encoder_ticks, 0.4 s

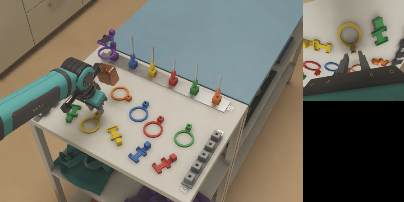R joints -22 -18 124 0 59 0, 489 169 45, 24 9 -97, -38 93 0, 29. Camera 101 -671 1089, 40 54 -74, 80 -60 -1
1802,1846,3457,2046,2717,2043,29

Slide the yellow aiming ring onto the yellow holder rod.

1801,1851,3479,2046,2690,2044,30
